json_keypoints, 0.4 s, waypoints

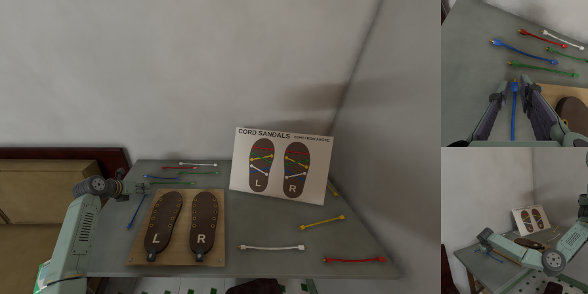R 752 402 27, 65 -22 -72, 5 -94 34, 23. Base. Camera 245 6 609, 84 6 -54, 7 -100 0
{"arm": {"points": [673.7, 429.2, 114.0, 751.0, 422.5, 19.9, 753.3, 382.1, 34.6]}, "base": [0.0, 0.0, 0.000]}

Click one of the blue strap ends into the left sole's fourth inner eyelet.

{"arm": {"points": [675.9, 427.8, 110.5, 754.4, 410.2, 20.9, 755.4, 391.4, 27.7]}, "base": [-0.6, -0.1, 0.000]}
